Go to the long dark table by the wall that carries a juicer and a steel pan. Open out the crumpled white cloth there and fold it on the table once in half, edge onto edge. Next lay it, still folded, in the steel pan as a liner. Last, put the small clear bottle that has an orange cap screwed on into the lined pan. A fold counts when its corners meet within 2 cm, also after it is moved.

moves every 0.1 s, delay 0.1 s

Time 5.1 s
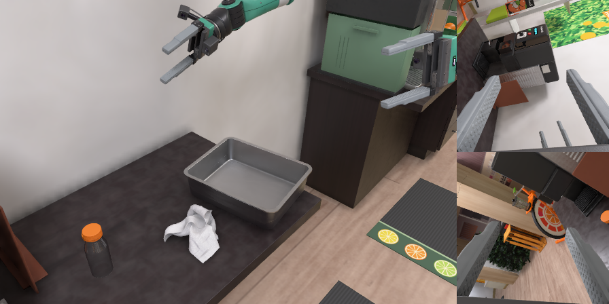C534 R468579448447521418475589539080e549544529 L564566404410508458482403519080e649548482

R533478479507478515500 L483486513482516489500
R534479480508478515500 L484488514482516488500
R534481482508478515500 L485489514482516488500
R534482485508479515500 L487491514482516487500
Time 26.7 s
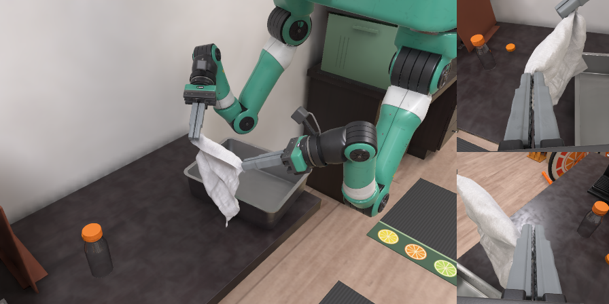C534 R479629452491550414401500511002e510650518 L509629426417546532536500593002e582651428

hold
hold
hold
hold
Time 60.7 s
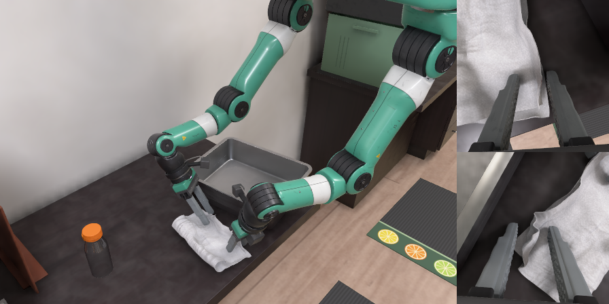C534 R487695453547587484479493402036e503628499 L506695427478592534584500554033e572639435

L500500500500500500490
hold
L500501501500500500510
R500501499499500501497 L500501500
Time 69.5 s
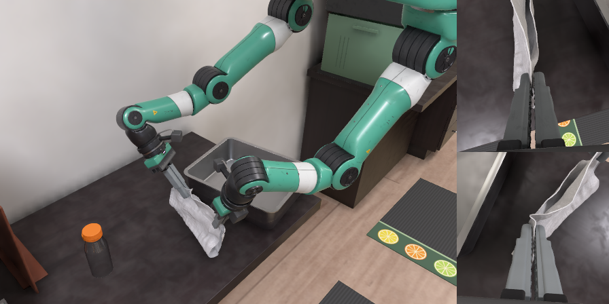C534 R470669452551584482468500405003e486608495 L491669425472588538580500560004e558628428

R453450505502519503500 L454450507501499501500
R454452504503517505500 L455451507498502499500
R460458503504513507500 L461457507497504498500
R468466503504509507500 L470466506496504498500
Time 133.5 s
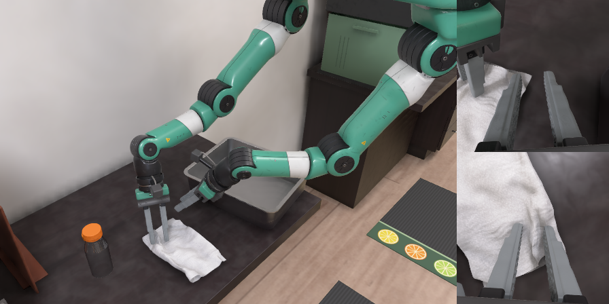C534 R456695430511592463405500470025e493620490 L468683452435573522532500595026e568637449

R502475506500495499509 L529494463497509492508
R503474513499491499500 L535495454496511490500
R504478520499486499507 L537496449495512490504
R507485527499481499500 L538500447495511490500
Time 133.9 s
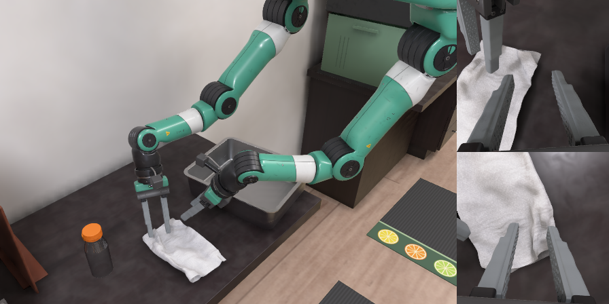C534 R456687432514592463407500464040e494623493 L477681441443578525541500591050e569636442

R508490530499478499504 L537502447495511491500
R510496531499476499500 L533505450496509492500
R511499529500476499500 L529507456496508493500
R510501524500479499500 L523507465497506495500
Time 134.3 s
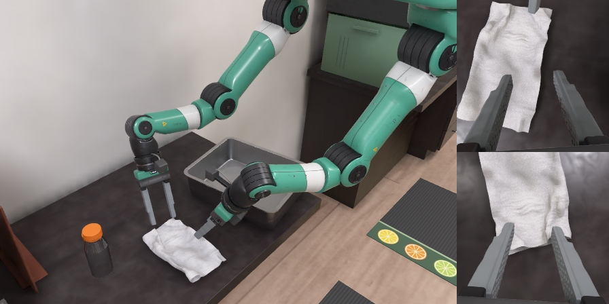C534 R459684441522591466417500444045e493625497 L488681425454584527551500586050e569634434

R508502519500483500500 L518506473498504497500
R505502512500489500500 L511504483499503498500
hold
hold
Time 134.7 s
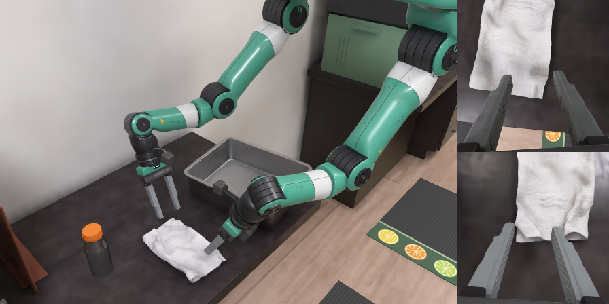C534 R461685447528591470428499430045e493625498 L493683417458586528555500584050e569633431

L500501499
hold
hold
R498500497500504500497 L498500499500498500497
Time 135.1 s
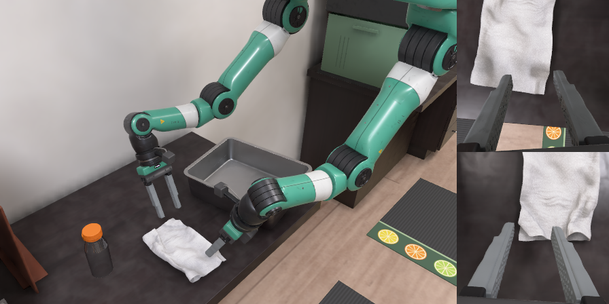C534 R461685447529591471429500430045e493625498 L493683416458587528555500583050e569633431

R495500494500508500500 L496500497500497500500
R490500489501514500500 L493500495500495501500
R487500485501518500497 L491500493500494501497
R484499482500521500500 L489500492500493501500
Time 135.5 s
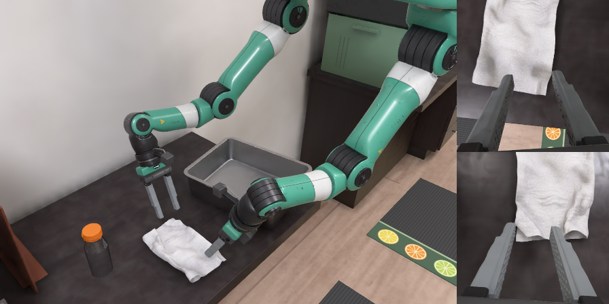C534 R460685445526591469423500436039e493625497 L492683415457586526553500585044e569633430

R483499481500523500497 L489500492500492501497
R482499481500524500500 L488500491500492501500
R482500482500524500497 L487500490500491501497
R484505482499524500500 L484501488501489501500
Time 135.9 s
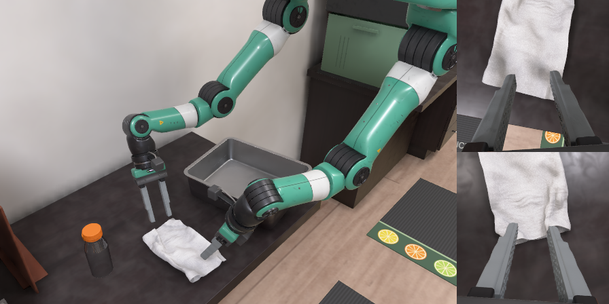C534 R454684440518591464410501456033e492623496 L488683413454586523546500589038e567631430

R486510484498523500497 L480502486501487501497
R489516487497521500500 L477503484501485502500
R493521491497518500497 L476503483500485502497
R497522496 L480503486500487502500
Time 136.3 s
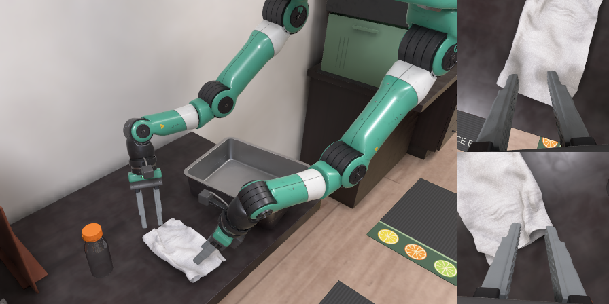C534 R450688435509591459402500479027e493623495 L482684408451585518533500594032e564628428

R501522500499506500497 L485503489500490502497
R503519502 L489503492500493502500
R504515503500501500497 L493503494500495502497
R503510502
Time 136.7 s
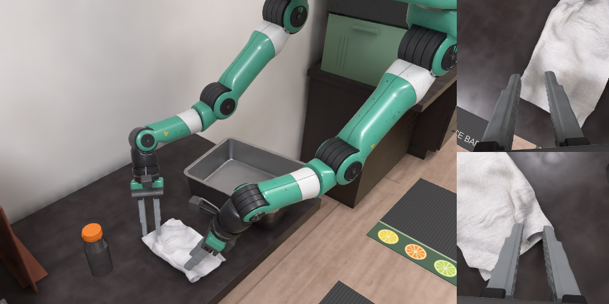C534 R450694435506590457401500486021e494624496 L478685405447584512523500597026e562626428

R503505502 L498501498500499501497
hold
R503502502500500500511 L500500500500500500497
R504502502
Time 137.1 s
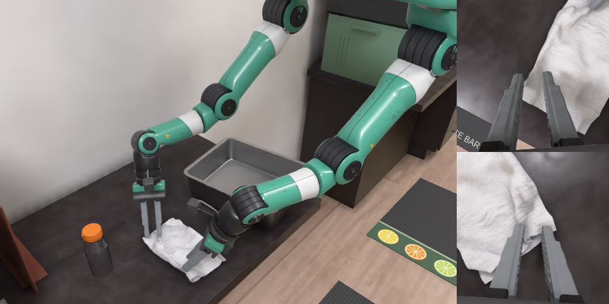C534 R451695435506590457401500487021e494625496 L477685404446584511521500598023e562626428

R504501502 L500500500500500500497
R504495502501498500500
R504488503501496500500 L501500500500500500497
R505479505502491500500
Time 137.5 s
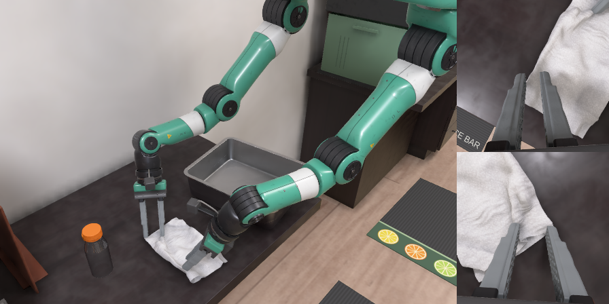C534 R452695436506590457401500486032e495626497 L477685404446584511521500598014e561626427

R507473507502486500500 L500500500500500500497
R509477510502481500503
R511484513502478500500 L500500500500500500497
R513491515502476500500
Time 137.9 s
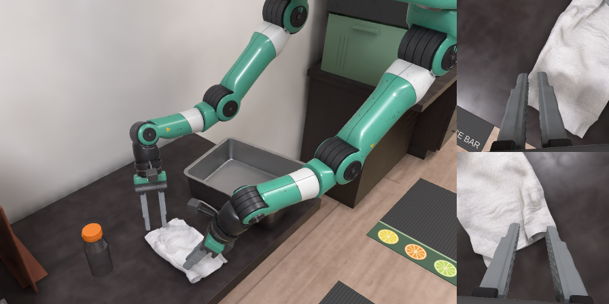C534 R453688437511591460403500475035e495626497 L477685404446584511521500598011e561626428

R514495516502475501500 L500500500500500500497
R514497516502475501500
R514498516502475501503
R513499516502475500500
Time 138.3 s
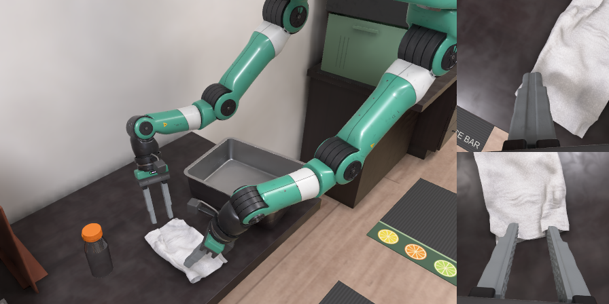C534 R457686442519592465413500451035e494626497 L477685404446584511521500598000e561626428

R513500516501475500500
R513501516501475500500
R513502516501475500500
R511502514501478501500
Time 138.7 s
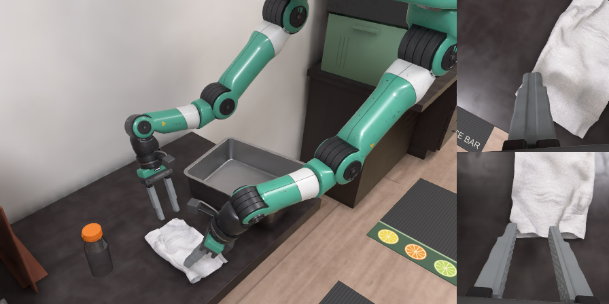C534 R462686447528592474431500428038e493625497 L477685404446584511521500598000e561626427

R509501511501482500503
hold
R503501503500494500500
hold
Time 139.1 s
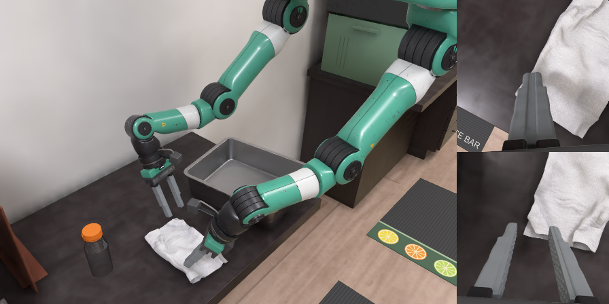C534 R465686451532593480445501416041e493625497 L477685404446584511521500598000e561626427

hold
hold
hold
hold
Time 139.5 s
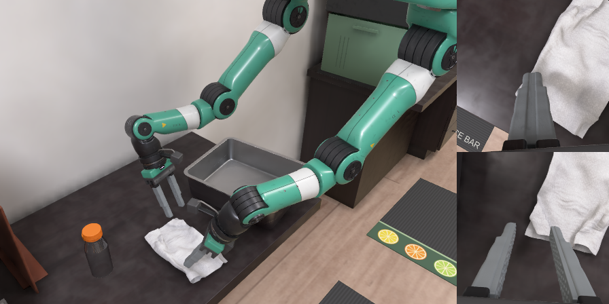C534 R465687451532593480447500415041e493625497 L477685404446584511521500598000e561626427

hold
hold
hold
L499500500
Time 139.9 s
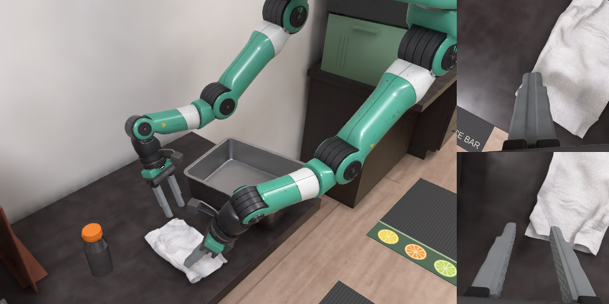C534 R465687451532593480447500416041e493625497 L477685404446584511521500598000e561626427

hold
hold
hold
hold
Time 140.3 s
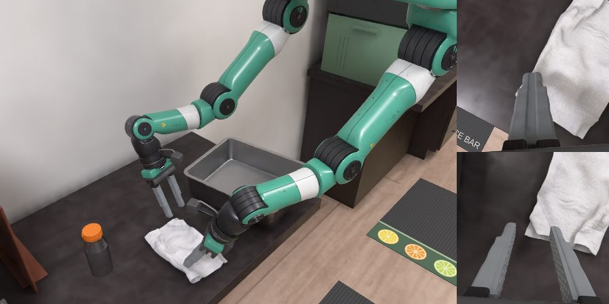C534 R465687451532593480446500416041e493625497 L476685404446584511521500598000e561626427

R499501497501503500497 L493500506501498502500
R497502493501506501500 L485499514501495505500
R495504487501511501500 L474499525502491510500
R494506482500514501497 L465500532502488514500
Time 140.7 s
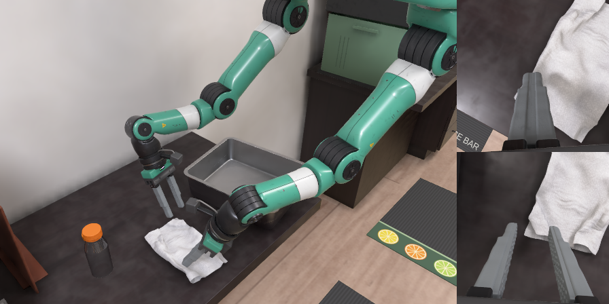C534 R465687450531593480445501417038e493624496 L475685405445583511520500598000e561626428

R494509481500515501500 L462504536502487516500
R494512482500513501497 L463509534502487516500
R496515487500509501500 L471516527501490513500
R498516491500505501497 L480521519501493510500
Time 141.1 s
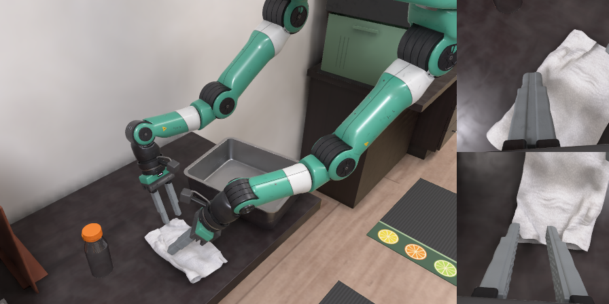C534 R462690444527593476432501426032e493622494 L463686417431572504505500600000e560629437

R499515495 L488522510500496506500
R499512498 L495520504
R499509499 L498516501
R499507500 L500512500
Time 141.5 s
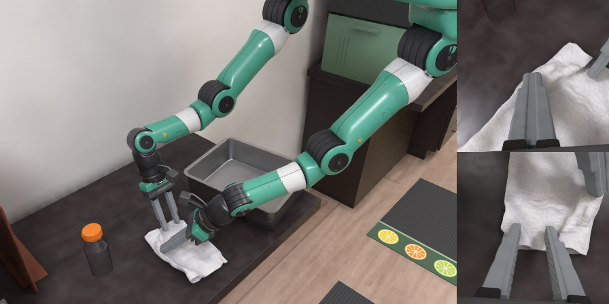C534 R462694442526593475430500428029e492621493 L459692420426568501501500600000e558627438

hold
R500502500500500500497
L501503500500500500500
hold
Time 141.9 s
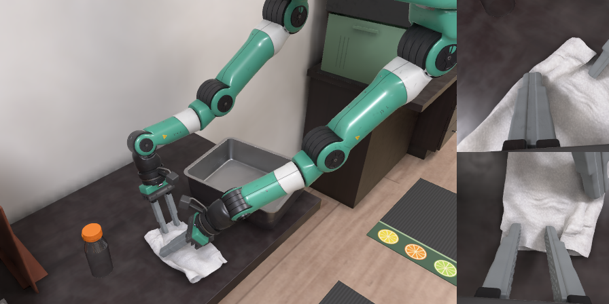C534 R462695442526593475430500429029e492620492 L459695420426567500500500600000e556625437

R500501500500500500497
hold
R500501500500500500497
hold
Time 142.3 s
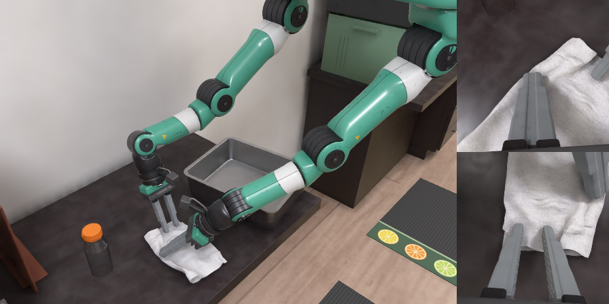C534 R462695442526593475430500429023e491620492 L458695420425567500500500600000e556625437

R500500500500500500497
hold
hold
R501501500500500501497
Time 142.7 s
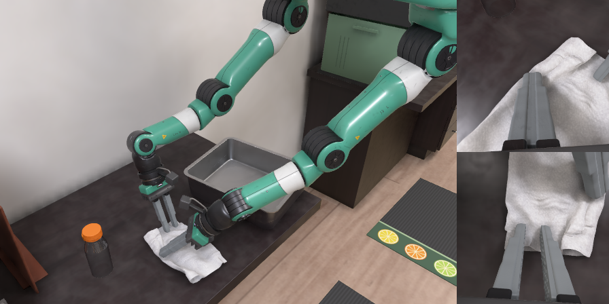C534 R462695442526593475430501429017e491620492 L458695420425567500500500600000e556625437

hold
R501501500500500500497
hold
R500500500500500500497
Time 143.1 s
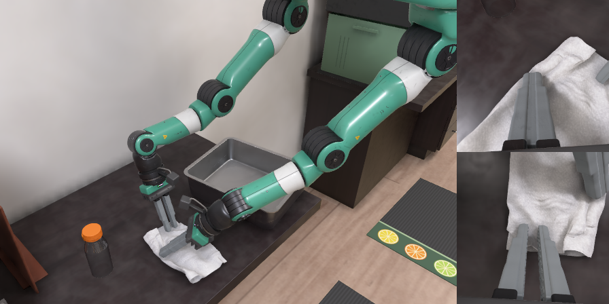C534 R462695443525594475430500429011e492620492 L458695420425567500500500600000e556625437

hold
R500501500500500500503
hold
R500500500500500500497
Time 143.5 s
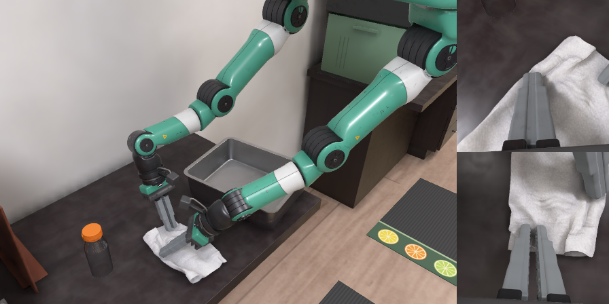C534 R462695443525594476430500429006e492621492 L458695420425567500500500600000e556625437

R500501500500500500497
hold
hold
R501500500500500500497
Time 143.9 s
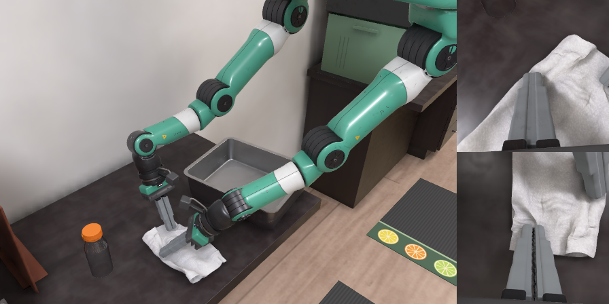C534 R462695442526593476430501429002e491620492 L458695420425567500500500600000e556625437

hold
hold
hold
hold
